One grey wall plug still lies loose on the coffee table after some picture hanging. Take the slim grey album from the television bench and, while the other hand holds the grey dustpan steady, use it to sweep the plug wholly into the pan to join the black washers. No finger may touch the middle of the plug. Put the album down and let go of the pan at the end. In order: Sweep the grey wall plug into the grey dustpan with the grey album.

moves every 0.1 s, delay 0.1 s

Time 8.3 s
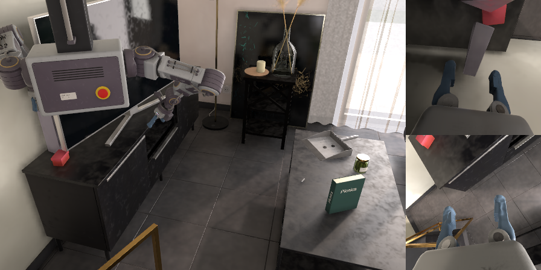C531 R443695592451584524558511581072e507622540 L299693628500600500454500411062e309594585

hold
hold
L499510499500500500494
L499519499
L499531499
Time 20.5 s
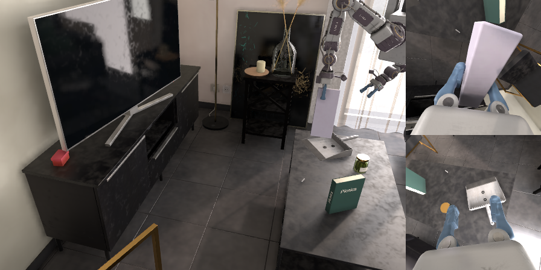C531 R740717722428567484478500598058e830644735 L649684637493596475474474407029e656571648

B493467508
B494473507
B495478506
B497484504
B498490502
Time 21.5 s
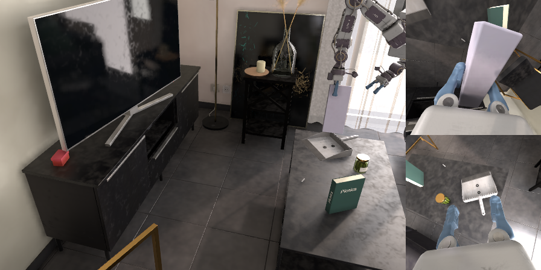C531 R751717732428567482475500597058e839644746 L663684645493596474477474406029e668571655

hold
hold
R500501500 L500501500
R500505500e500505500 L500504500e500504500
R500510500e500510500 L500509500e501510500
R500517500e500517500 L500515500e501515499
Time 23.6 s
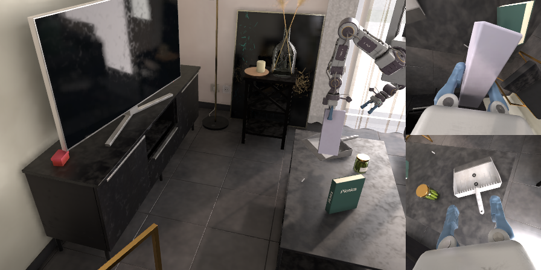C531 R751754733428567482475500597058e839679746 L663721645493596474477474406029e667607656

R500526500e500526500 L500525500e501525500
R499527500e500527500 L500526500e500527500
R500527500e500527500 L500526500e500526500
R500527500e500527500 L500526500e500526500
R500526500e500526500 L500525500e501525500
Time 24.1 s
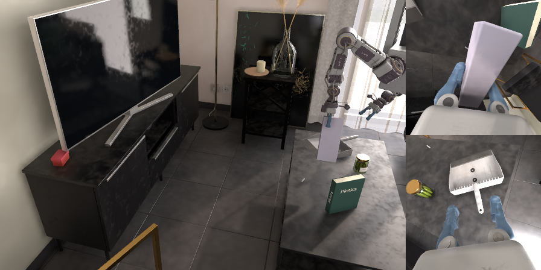C531 R751765733428567482475500597058e839690746 L663732645493596474477474406029e667618656

R500526500e500526500 L500525500e501525500
R500525500e500526500 L500525500e501525500
R500524500e501525501 L499524499e502524500
R500521500e502524502 L500521499e504521499
R500517500e502519502 L500516500e504516498
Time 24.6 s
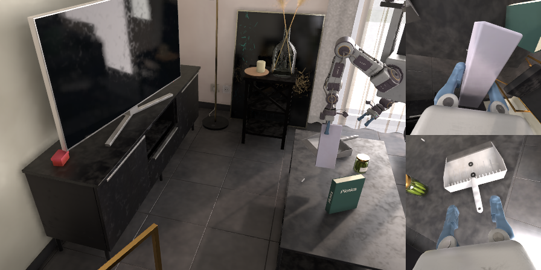C531 R751775733428567482475500597058e839701746 L663742645493596474477474406029e668629655

R500511500 L500510500e502511499
R499505500 Le501505500
hold
hold
hold
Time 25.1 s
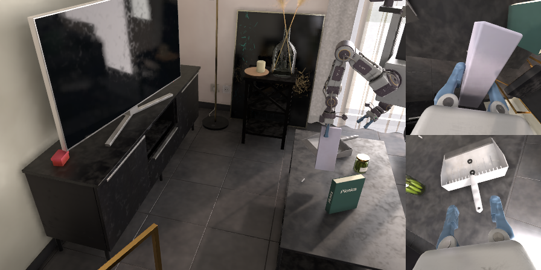C531 R751778733428567482475500597058e839704746 L663745645493596474477474406029e668631655

hold
R496510499500500500497 L491504497
R491522498e488518498 L482508493
R483537496e476529501 L468515488
R477547494500499500500e467534506 L459519484500499500500
R474549494e462535504 L452522482
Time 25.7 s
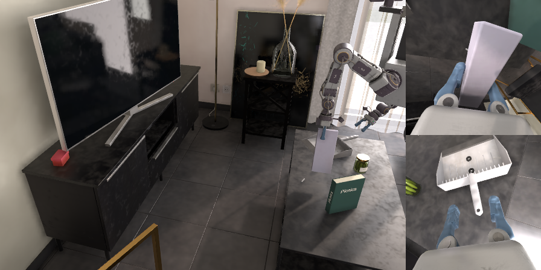C531 R747788731428567482475500597055e833712746 L654749642494597475477474406029e665636653

R475546494500499500500e463533498 L450523480500499500500
R479537495 L451525480
R483528495500499500462 L455526482
R490517497 L469526487500500500500
L483525494
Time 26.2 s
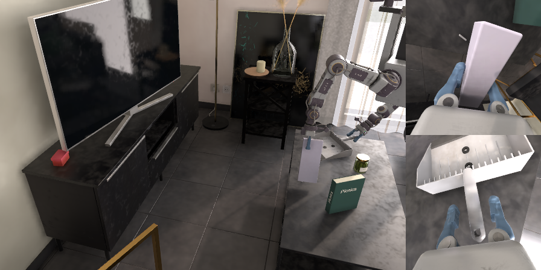C531 R738803729428566481474500597054e820723745 L635760634495597475478474406029e658649648

L494521498
L499516500
R500500500 L500509500
hold
hold
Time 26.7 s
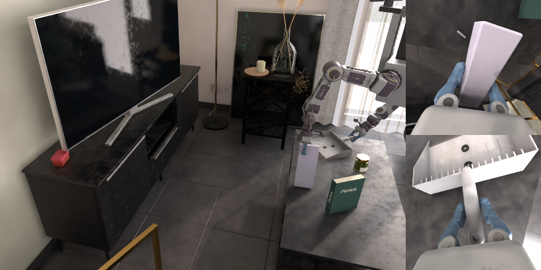C531 R738804729428567481474500597022e820723744 L633765634494596474478474406029e656654649

hold
L503501507
R500500500500500500492 L504499514
L507499523
L507498529
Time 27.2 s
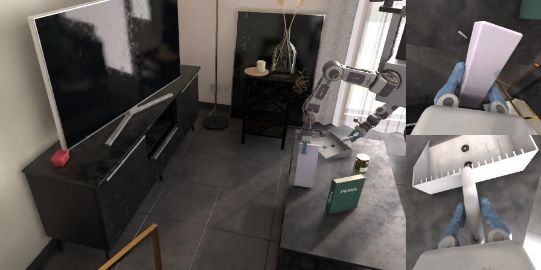C531 R738804729428567481474500597022e820724744 L635765637494596474478474406029e657654651

L509499538
L511499546
L513499551
L513499552
L513499552
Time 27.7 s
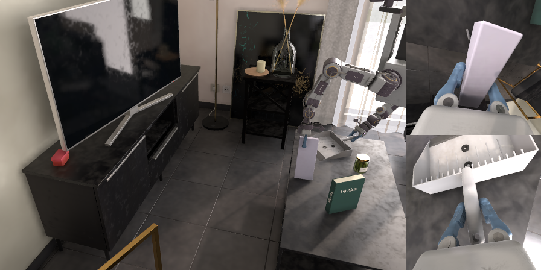C531 R738804729428567481474500597022e820723744 L639765656495597475478474406029e660654661

L513500552
L512500553
L512500553500501500500
L514500553500504500500
L516499552500507500500
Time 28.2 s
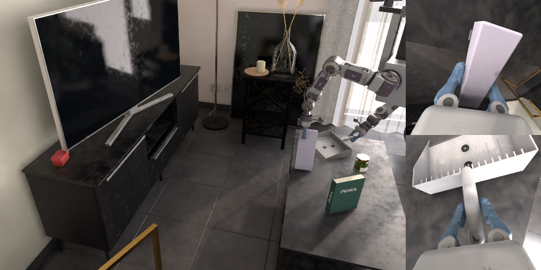C531 R738804729428567481474500596022e820723744 L644765678494596474477474406029e665656674

L519499549500513500500
L521499546500518500500
L523500541501521499500
L523499535501523499500
L523499528501523499500
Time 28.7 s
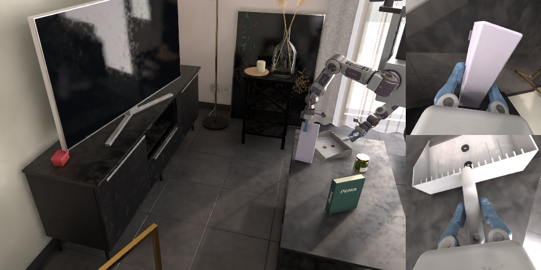C531 R738804729428567481474500596022e820723744 L653765697489597477455474415029e674658685

L523499523500524499500
L523499519500524499500
L523499516500523499500e513497510
L523499512500523499500e508498506
L523499510500523499500e505497503
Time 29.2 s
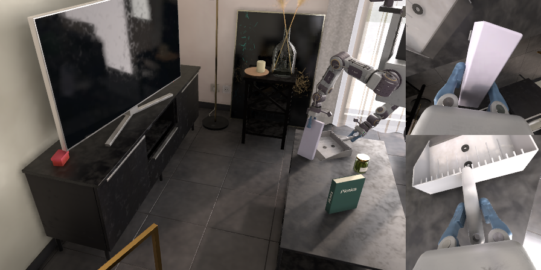C531 R738804729428567481474500596022e820723744 L663765705482597483428475435029e681656691

L524500508500524499500e504500503
L525500507500523500500e504500503
L527500506500523500500e504501503
L529500505500522499500e504501503
L532499505500518499500e503504503
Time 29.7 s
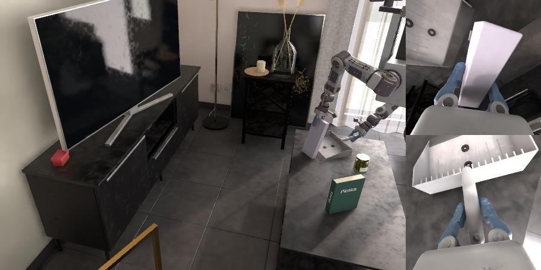C531 R738804729428567481474500596022e820723744 L672765708478597490412476460029e682656692

L534498506500513499500e504505504
L536497508500508499500e504506504
L538496509e504507504
L535497509e506512506
L535500509e507515507
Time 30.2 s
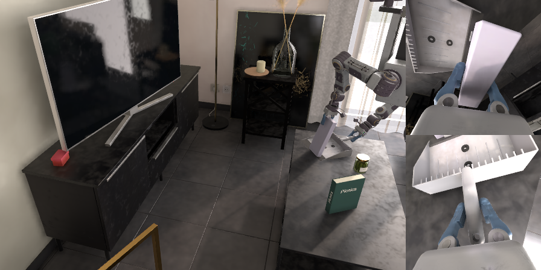C531 R738804729428567481474500596022e820723744 L688764711476597493406475475029e685658694

L533502509e505517506
L530502508e503517504
R500500500 L519500505e501512502
hold
hold
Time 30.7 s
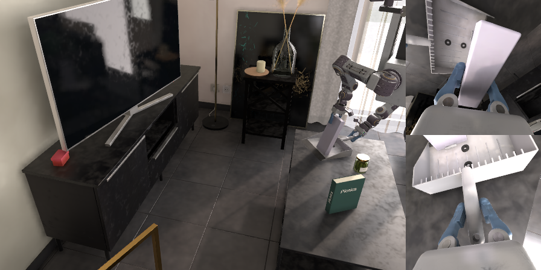C531 R738804729428567481474500596022e820723744 L698764714477597493406476475029e686664696

hold
hold
L495493499500500499500e491497494
L489487497501500497500
L476481494501500494500
L465481490502500492500
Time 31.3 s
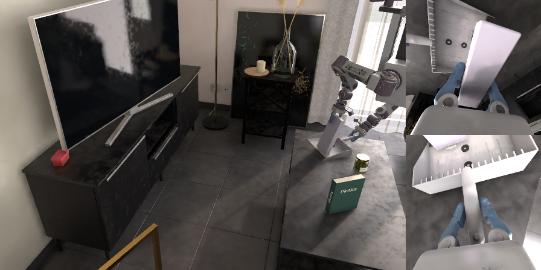C531 R738804729428567481474500597022e820723744 L697762713479598494406478474029e681661693

L453486487502500491500
L446492485502500491500
L441497485502500491500
L440499485502500492500
L440500485502500493500
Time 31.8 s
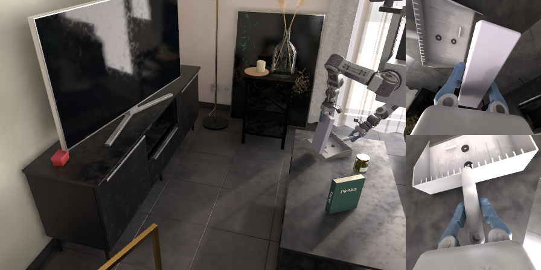C531 R738804729428567481474500597022e820723744 L679758709492600496404491474029e668656679

L444502485502500494500
L459510489501500495500
L475518493
L490521497500500499500
L497517500
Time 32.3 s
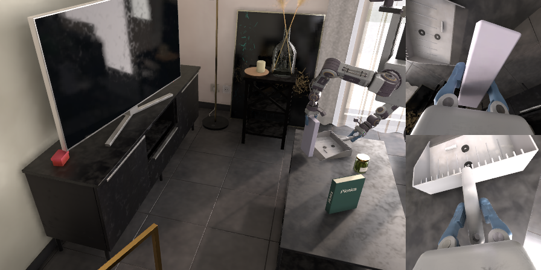C531 R738804729428567481474500597022e820724744 L658762703501600499403501474029e661660668

L500510500
hold
hold
hold
R500500500500500500532 L501503500500500500525
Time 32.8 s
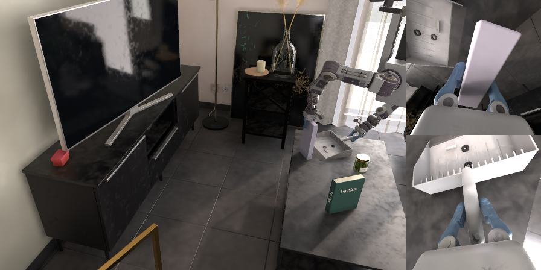C531 R738804729428567481474500597022e820723744 L657765703502600499403501474029e661661668

hold
hold
hold
hold
hold
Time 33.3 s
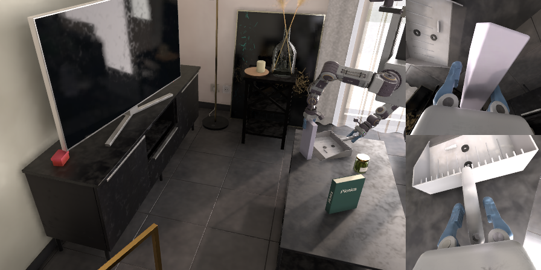C531 R738804729428567481474500597044e820724744 L658765703502600499403501474050e661662669

hold
hold
R503497501500500499518 L500493500500500500518
R507492502 L500483500e498490493
R514483504 L499467501
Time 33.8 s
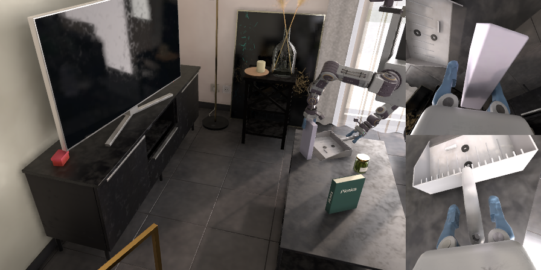C531 R738803729428567481474500597056e820723744 L658764703502600499403501474054e661662669

R520473505 L499453501
R523464506 L499448501
R523459506500501501500 L500452500
R519460505 L500466500
R514467504 L500481500
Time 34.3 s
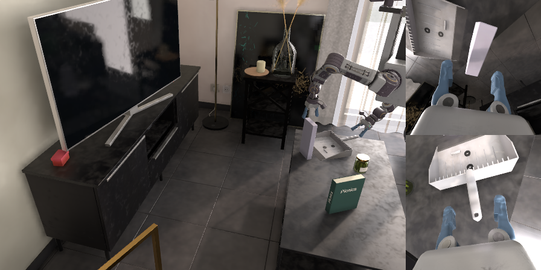C531 R747789732428567481474500597072e832712751 L657745703501600500403501474072e662647662

R509477502
hold
R501495500
R500499500
hold
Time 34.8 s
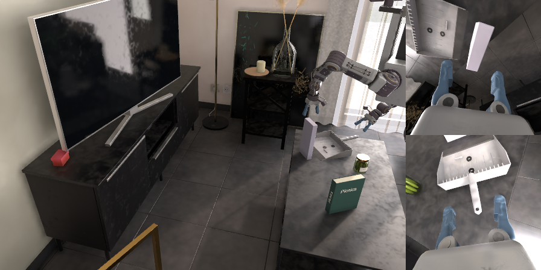C531 R749783732428567481474500597072e835707753 L657743703502600499403501474072e662646662

hold
hold
hold
hold
hold
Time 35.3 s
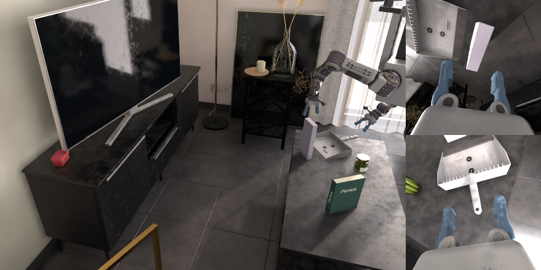C531 R750783732428567481474500597072e835707753 L657743703502600499403501474072e662646662

hold
hold
hold
hold
hold
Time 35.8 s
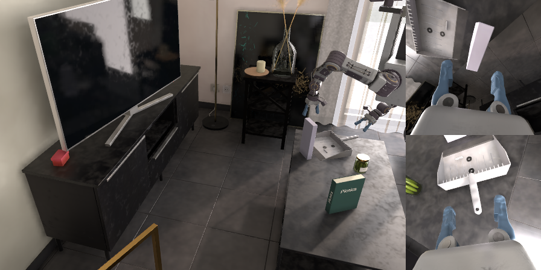C531 R750783732428567481474500597072e835707753 L657743703502600499403501474072e662646662

done
